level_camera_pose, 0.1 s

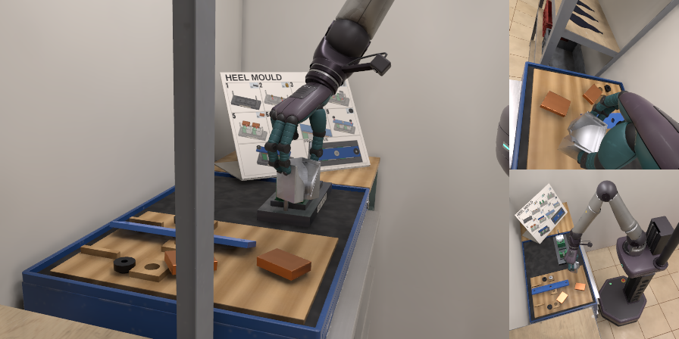R 80 196 815, 0 100 1, -80 0 -60, 52, tips 15 13 125, 24 80 125, 6 80 126, -10 40 58, -21 40 52. Base. Camera 357, 1 25 97, 100 -3 0
R520549454500600501420500440052t500500500i500500500m500500500r500500500l500500500 B500500500

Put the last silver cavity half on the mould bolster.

R521539465500600501410500457037t502534492i499483497m499482496r500501499
